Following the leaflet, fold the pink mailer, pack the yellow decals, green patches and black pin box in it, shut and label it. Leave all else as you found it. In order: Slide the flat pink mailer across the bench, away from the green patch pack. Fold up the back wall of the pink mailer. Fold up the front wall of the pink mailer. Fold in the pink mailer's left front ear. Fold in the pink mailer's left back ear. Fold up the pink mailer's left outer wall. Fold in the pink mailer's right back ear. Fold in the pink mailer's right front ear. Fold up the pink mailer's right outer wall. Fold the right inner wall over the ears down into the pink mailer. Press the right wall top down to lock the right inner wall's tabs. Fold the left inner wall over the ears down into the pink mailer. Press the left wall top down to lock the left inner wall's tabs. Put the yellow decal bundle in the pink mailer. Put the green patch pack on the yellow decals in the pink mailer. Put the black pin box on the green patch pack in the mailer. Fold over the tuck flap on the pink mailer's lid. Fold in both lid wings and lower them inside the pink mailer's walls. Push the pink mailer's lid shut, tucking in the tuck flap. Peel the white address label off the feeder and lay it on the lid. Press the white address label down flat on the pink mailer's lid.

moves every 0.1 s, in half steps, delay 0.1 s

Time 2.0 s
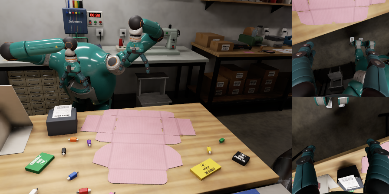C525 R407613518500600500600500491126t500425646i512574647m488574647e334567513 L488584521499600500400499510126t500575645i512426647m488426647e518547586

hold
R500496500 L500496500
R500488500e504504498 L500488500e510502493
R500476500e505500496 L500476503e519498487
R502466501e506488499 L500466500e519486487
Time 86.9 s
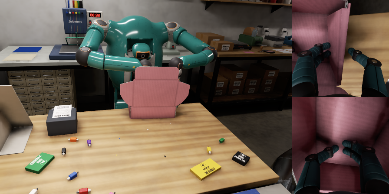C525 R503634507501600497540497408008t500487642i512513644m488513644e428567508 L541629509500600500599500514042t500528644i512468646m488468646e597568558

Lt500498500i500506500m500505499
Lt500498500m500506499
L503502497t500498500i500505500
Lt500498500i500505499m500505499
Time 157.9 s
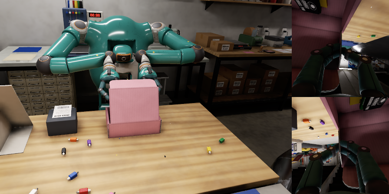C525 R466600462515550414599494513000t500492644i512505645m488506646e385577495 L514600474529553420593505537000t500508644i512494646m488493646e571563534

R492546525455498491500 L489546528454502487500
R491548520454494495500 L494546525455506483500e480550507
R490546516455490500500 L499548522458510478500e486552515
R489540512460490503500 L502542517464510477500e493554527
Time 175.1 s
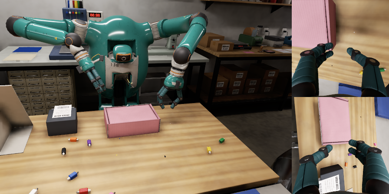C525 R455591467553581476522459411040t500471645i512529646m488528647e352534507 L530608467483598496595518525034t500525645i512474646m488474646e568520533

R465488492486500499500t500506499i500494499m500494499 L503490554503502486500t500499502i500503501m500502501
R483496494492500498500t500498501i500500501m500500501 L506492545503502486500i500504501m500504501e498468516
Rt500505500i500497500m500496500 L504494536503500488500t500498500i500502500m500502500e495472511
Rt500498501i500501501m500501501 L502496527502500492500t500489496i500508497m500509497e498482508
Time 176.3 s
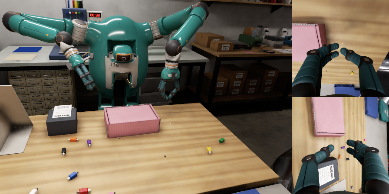C525 R444587464554575463520446418031t500475645i512524647m488524647e344531515 L532605485500600500597500524002t500508643i512489645m488489645e569509539

Lm500498501 B497495495
B495489489
B491483483
R494500501500500500500 B488478478
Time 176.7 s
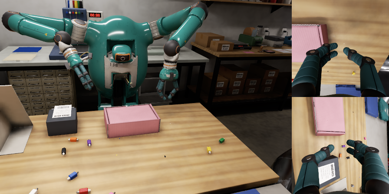C525 R441587465553576462519446418031t500475645i512524647m488524647e341531517 L529605484500600500597500522013t500516645i512485646m488486646e566509538

R496500501 B486473473
B484469470
B482467467
B481466466
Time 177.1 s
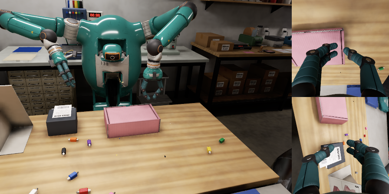C525 R419587470550576458512446417031t500475645i512524647m488524647e324531530 L508605483500600500599500515014t500516645i512485646m488486646e549509533

R500500502 B481465465
L500500502 B481465465
B482467466
B483469469
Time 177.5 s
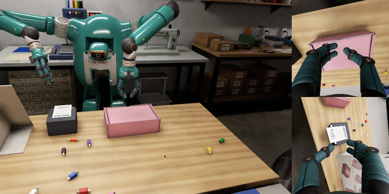C525 R390587480546576453504446416031t500475645i512524647m488524647e302531549 L480605483500600500600500504014t500516645i512485646m488486646e527509529

B485472472
B487476476
B490481480
B493486486
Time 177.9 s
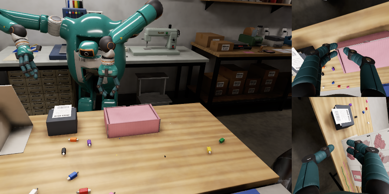C525 R367587491542575449496446416031t500475645i512524647m488524647e286531567 L457605486500600500600500496014t500516645i512485646m488486646e508509527

B496492492
hold
hold
R517508489492500503500
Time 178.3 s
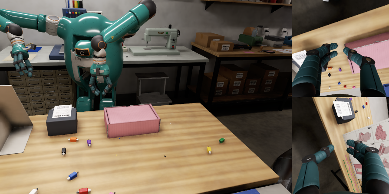C525 R360587494540575448494446416031t500475645i512524647m488524647e281531573 L450605487500600500600500493014t500516645i512485646m488486646e502509527

R532518477480500506500
R554528472471502508500e518564446
R572532470463502509500e531592433
R586532471459502509500
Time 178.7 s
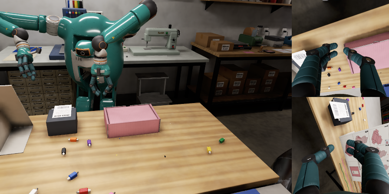C525 R367591490537570439496435424031t500475645i512524647m488524647e283538566 L451605487500600500600500493014t500516645i512485646m488486646e502509527

R590530475457504509500
R591530487455504512500
R590528499453502512500e578614448
R582522522455502512500e576604466
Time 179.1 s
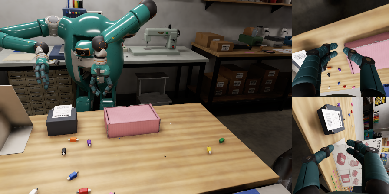C525 R386598485531551420500415447031t500475645i512524647m488524647e295561551 L451605487500600500600500493014t500516645i512485646m488486646e502509527

R569516539459502509500e569590483
R549508538468502506500
R528506528480502504500
R513502515
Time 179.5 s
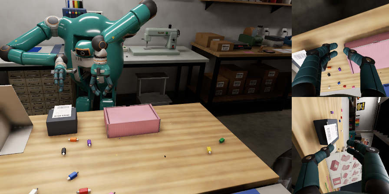C525 R401601491527528408506404473031t500475645i512524647m488524647e310580546 L451605487500600500600500493014t500516645i512485646m488486646e502509527

hold
hold
hold
hold
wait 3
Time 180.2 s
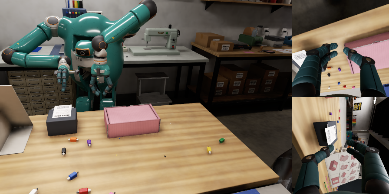C525 R402601493527524407506403477031t500475645i512524647m488524647e312583546 L451605487500600500600500493014t500516645i512485646m488486646e502509527

hold
R498502502
hold
R498500500
hold
R500500500
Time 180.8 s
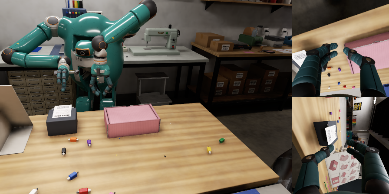C525 R402601493527524407506403476031t500475645i512524647m488524647e311583547 L450605487500600500600500493014t500516645i512485646m488486646e502509527

R502504500498500500500
R503522492494500498500
R505544484488500497500
R506566473484500495500e514540519
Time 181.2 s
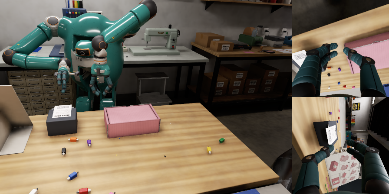C525 R402604491527521406505402480031t500475645i512524647m488524647e312585547 L451605487500600500600500493014t500516645i512485646m488486646e502509527

R510576469480498496500e521542516
R511558465486498497500
R511534463494500498500
R511516461498500498500
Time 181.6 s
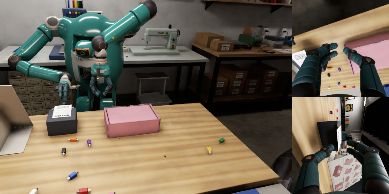C525 R404617484528510404503400491031t500475645i512524647m488524647e316593551 L450605487500600500600500493014t500516645i512485646m488486646e502510527

R509512465
R510508469
R508506473
hold
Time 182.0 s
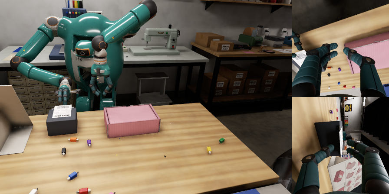C525 R407620477528509404502400491031t500475645i512524647m488524647e320594549 L451605487500600500600500493014t500516645i512485646m488486646e502509527

R502500496
hold
Rt500504500i500495500m500495500
hold
Rt500505500i500495500m500495500
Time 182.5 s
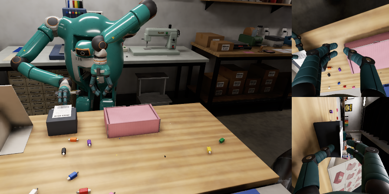C525 R407620476528509404502400491028t500477645i512522647m488522647e321594548 L450605487500600500600500493014t500516645i512485646m488486646e502509527

Rt500504500i500495500m500495500
Rt500504500i500495500m500495500
Rt500504500i500495500m500495500
Rt500504500i500494500m500495500
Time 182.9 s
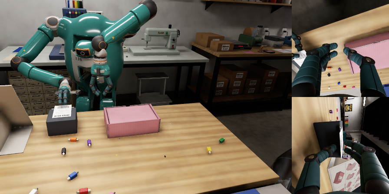C525 R407620476528509404502400491017t500482645i512516647m488516647e321594548 L450605487500600500600500493014t500516645i512485646m488486646e502509527

Rt500504500i500495500m500495500
Rt500504500i500494500m500495500
Rt500504500i500494500m500495500
Rt500504500i500494500m500494500
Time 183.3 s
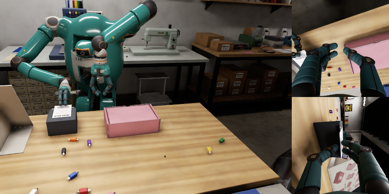C525 R407620476528509404502400491006t500487645i512510647m488511647e321594548 L451605487500600500600500493014t500516645i512485646m488486646e502509527

Rt500504501i500495500m500494500
Rt500504500i500499499
Rt500505500i500500499m500500499
Rt500506497i500493497m500494497
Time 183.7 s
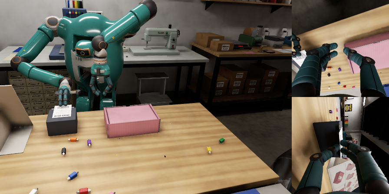C525 R407619476528509404502400491000t500491646i512507647m488507648e320594548 L451605487500600500600500493014t500516645i512485646m488486646e502509527

Rt500514492i500485494m500486493
Rt500521487i500479490m500479490
Rt500522487
Rt500522487
R498498502
R498490502e498490494
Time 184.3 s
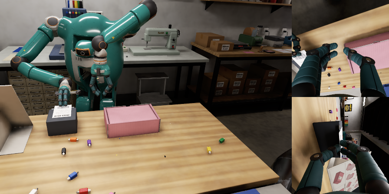C525 R407619476528509404502400492000t500493645i512505647m488505646e321594548 L451605487500600500600500493014t500516645i512485646m488486646e502509527

R498480506e493486492
R497470512e490486495
R494458521e484484497
R492444523e482478495
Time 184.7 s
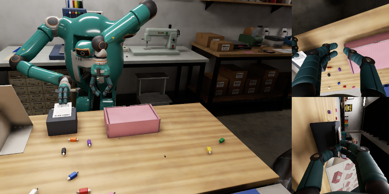C525 R407616477528509404502400491000t500493644i512505646m488505646e319592547 L451605487500600500600500493014t500516645i512485646m488486646e502510527

R494446521e484478495
R495460516e488484497
R497476510
R498490504
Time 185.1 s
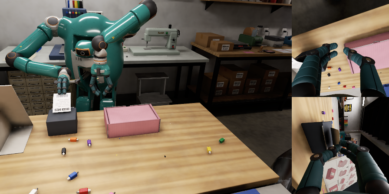C525 R405605481528509404502400491000t500493644i512505646m488505646e316587546 L451605487500600500600500493014t500516645i512485646m488486646e502509527

hold
hold
R485480491500502500500
R466460481500504500500
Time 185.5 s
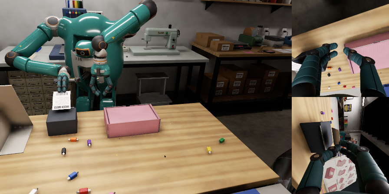C525 R405604482528509404502400491000t500493644i512505646m488505646e315587546 L451605487500600500600500493014t500516645i512485646m488486646e502509527

R452442472500504500500e461448495
R441432466500506500500e456436497
R439424465502506500500e454432502
R439422465502506500500e456432505
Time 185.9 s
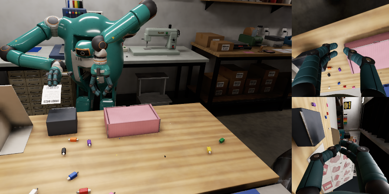C525 R395593476524509403502400491000t500493644i512505646m488505646e308577546 L450605487500600500600500493014t500516645i512485646m488486646e502509527

R437424465500506500500e459432509
R437424465500506500500
R437424463502506502500
R439424465502506502500
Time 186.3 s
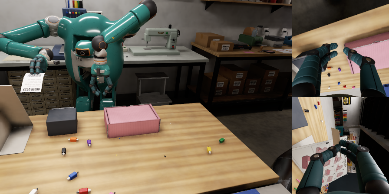C525 R382576469520510403502400490000t500493644i512505646m488505646e299563548 L450605487500600500600500493014t500516645i512485646m488486646e502509527

R437424465500506500500e471434520
R437424463500506500500
R439426465500506500500t500520488i500481490
R443430466502506500500
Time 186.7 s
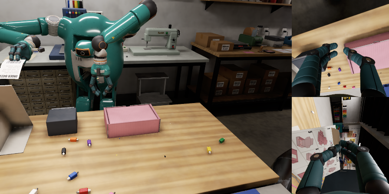C525 R368559461516511402502401489000t500493644i512505646m488505646e292549552 L451605487500600500600500493014t500516645i512485646m488486646e502509527

R454446473502506500500
R469462482
R485482491
hold
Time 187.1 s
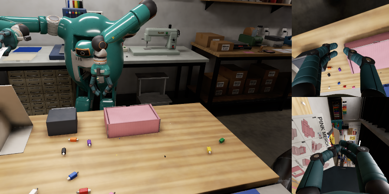C525 R358547455512512401501401489000t500493644i512505646m488505646e290541556 L451605487500600500600500493014t500516645i512485646m488486646e502509527

R500500500
hold
hold
B500503503
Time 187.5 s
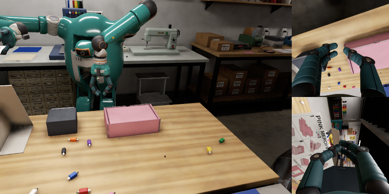C525 R358547455512511401501401489000t500493644i512505646m488505646e290540556 L451605487500600500600500493014t500516645i512485646m488486646e502509527

B499508509
B499515516
B499521522
B498526527
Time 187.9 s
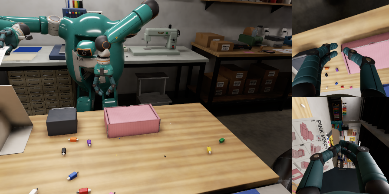C525 R362547454514511402501401489000t500493644i512505646m488505646e294540553 L454605488500600500600500495014t500516645i512485646m488486646e507509529

B498530531
B498533534
B498535536
B497535537
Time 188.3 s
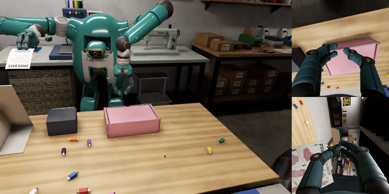C525 R391547449524511404502401489000t500493644i512505646m488505646e312540542 L479605492500600500600500504014t500516645i512485646m488486646e526509538

B497535537
B497533536
B498530533
B498526528
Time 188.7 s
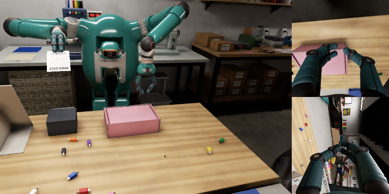C525 R424547448534511407504401489000t500493644i512505646m488505646e335540532 L507605501500600500599500516014t500516645i512485646m488486646e548509552

Rt500519489i500480489m500482490 B499522523
B499517518
B499511512
hold
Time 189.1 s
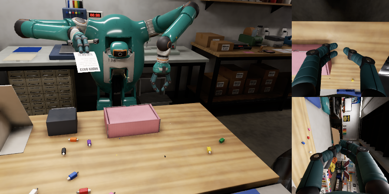C525 R446547449541511409505401490000t500493644i512505646m488505646e350540526 L525605508500600500597500523014t500516645i512485646m488486646e562509561

hold
hold
hold
hold
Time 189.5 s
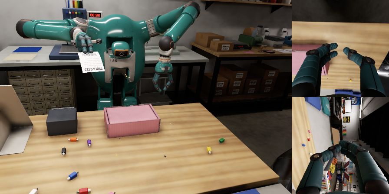C525 R447547450542511410505401490000t500493644i512505646m488505646e352540525 L526605509500600500597500523014t500516645i512485646m488486646e563509563

hold
hold
hold
R514522511500502500500 L494498480502482511500
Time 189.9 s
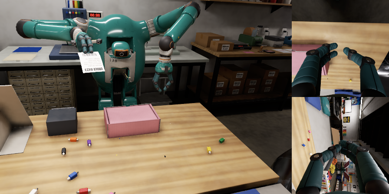C525 R448547450542511410505401490000t500493644i512505646m488505646e352540525 L526605509500600500597500523014t500516645i512485646m488486646e563509563

R529546523500504500500 L487494460503464521500
R542570530502506500500 L480494444505452530500
R547580536500506500500e547558474 L476492437506444536500
R552586541500506500500e553564474 L472492434505442538500
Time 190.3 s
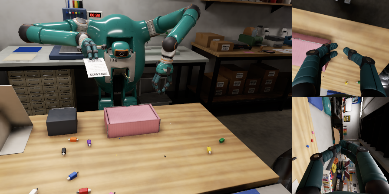C525 R453555454539512409505401489000t500493644i512505646m488505646e356547522 L523604501486599501589512545014t500516645i512485646m488486646e563514560

R552586541500508500500e560568479 L470492435504442536500e495532485
R552586541502508500500e563570484 L470492435504440536500e495530486
R552584541502506500500e566570491 L470488435503440538500
R552592541502506500500e567574495 L471498438505442538500e508548492
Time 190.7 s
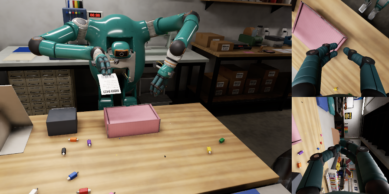C525 R464574463534512407504401488000t500493644i512505646m488505646e369561518 L516601487461592493555529578014t500516645i512485646m488485646e563521557

R552588539500508500500e570570500 L472494436503442538500e512556494
R552584539500508500500e570566506 L471492438504442536500e511554496
R549578538500506500500e567562514 L471492442504444536500e505542497
R538564531501504502500e552548514 L474496453503454530500e499528496
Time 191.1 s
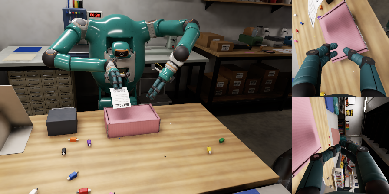C525 R475593471529513405503401487000t500493644i512505646m488505646e384576518 L509600472445580476507534594014t500516645i512485646m488485646e564532555

R526542522502504500500e537532511 L482494465501466521500e499518498
R514522511 L490496481502482511500
R503510503500500500500
hold
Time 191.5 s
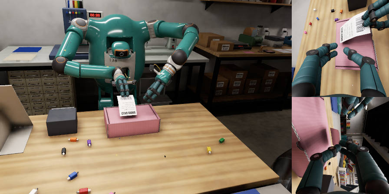C525 R481603476527514405503401487000t500493644i512505646m488505646e392584520 L505599464441571463477530593014t500516645i512485646m488485646e564537554

hold
hold
hold
hold
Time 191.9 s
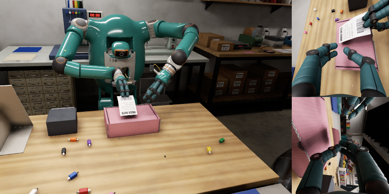C525 R481603476527514405504401487000t500493644i512505646m488505646e392584520 L505599464441571463477530593014t500516645i512485646m488485646e564537554

hold
hold
L498500501
hold
hold
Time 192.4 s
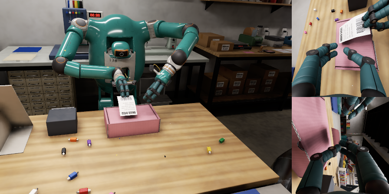C525 R481603476527514405504401487000t500493644i512505646m488505646e392584520 L505599465441571463478530593014t500516645i512485646m488485646e564537554

hold
R500512498516500504500 L479510493
R500524498529500509500 L460520488
R500526498533500510500 L456522488
R500524498531500507500e502486492 L465518490
